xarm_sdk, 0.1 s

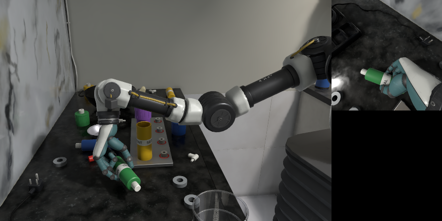R 597 -242 58, -53 33 -78, 85 19 -50, 21, tips 15 22 124, 15 71 125, 7 45 63, -10 43 56, -22 42 51. Base. Camera 687 415 503, -29 -88 -37, -95 31 0
arm.set_servo_cartesian([597.3, -241.8, 58.4, -147.6, -22.3, 88.9])
arm.set_gripper_position(182)
arm.move_thumb(14.8, 22.5, 124.2)
arm.move_index(15.3, 71.1, 125.4)
arm.move_middle(6.7, 44.8, 62.9)
arm.move_ring(-9.9, 43.0, 56.0)
arm.move_little(-22.0, 42.1, 51.0)
base.move(0.0, 0.0, 0.0)

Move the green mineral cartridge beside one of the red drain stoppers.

arm.set_servo_cartesian([589.6, -236.4, 58.1, -153.8, -26.8, 104.0])
arm.set_gripper_position(48)
arm.move_thumb(16.7, 42.7, 119.1)
arm.move_index(17.9, 50.5, 119.8)
arm.move_middle(6.7, 44.1, 63.5)
arm.move_ring(-10.1, 43.0, 55.6)
arm.move_little(-21.4, 41.5, 51.1)
